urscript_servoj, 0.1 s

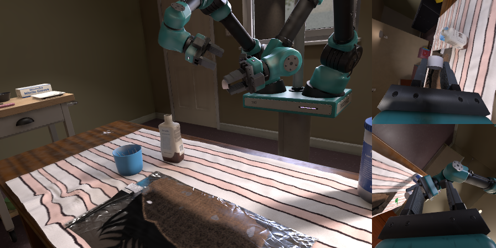R joints -12 45 71 37 87 -63, 633 -35 325, -41 76 -51, -76 3 65, 50. L joints -11 39 117 -27 -41 102, 712 76 252, 77 -58 -27, -38 -8 -92, 31. Camera 1365 534 394, -66 -69 -31, -69 71 -10
servoj([-0.2044, 0.7831, 1.2324, 0.6532, 1.5143, -1.0933]) # right
rq_move(118) # right
servoj([-0.1848, 0.6767, 2.0380, -0.4761, -0.7103, 1.7722]) # left
rq_move(171) # left

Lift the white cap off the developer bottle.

servoj([-0.2048, 0.8317, 1.1804, 0.7615, 1.5492, -1.2441]) # right
servoj([-0.2371, 0.6134, 2.1729, -0.3724, -0.8910, 1.8842]) # left
rq_move(187) # left
